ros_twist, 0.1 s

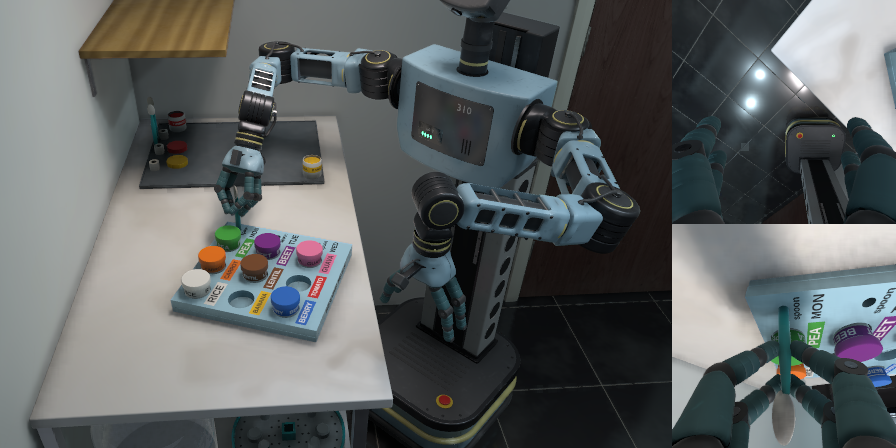R 525 -263 917, 54 20 -82, -36 93 0, 6, tips 19 -10 131, 19 12 131, -19 7 131, -19 -4 131. L 532 237 949, 0 0 -100, 0 -100 0, 112, tips 19 66 131, 19 -66 131, -19 -66 131, -19 66 131. Base. Camera 1218 635 1676, -61 -53 -58, -67 74 2

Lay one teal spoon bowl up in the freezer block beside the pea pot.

right_twist: {linear: {x: 0.000, y: 0.000, z: 0.000}, angular: {x: 0.00, y: 0.00, z: 0.00}}
right_gripper: {position: 0.000}
right_thumb: {thumb_x: 0.000, thumb_y: -0.036, thumb_z: 0.009}
right_index: {index_x: 0.000, index_y: 0.034, index_z: 0.018}
right_middle: {middle_x: 0.000, middle_y: 0.034, middle_z: 0.014}
right_ring: {ring_x: 0.000, ring_y: -0.040, ring_z: 0.025}
left_twist: {linear: {x: 0.000, y: 0.000, z: 0.000}, angular: {x: 0.00, y: 0.00, z: 0.00}}
left_gripper: {position: 0.112}
left_thumb: {thumb_x: 0.000, thumb_y: 0.000, thumb_z: 0.000}
left_index: {index_x: 0.000, index_y: 0.000, index_z: 0.000}
left_middle: {middle_x: 0.000, middle_y: 0.000, middle_z: 0.000}
left_ring: {ring_x: 0.000, ring_y: 0.000, ring_z: 0.000}
cmd_vel: {linear: {x: 0.000, y: 0.000}, angular: {z: 0.00}}
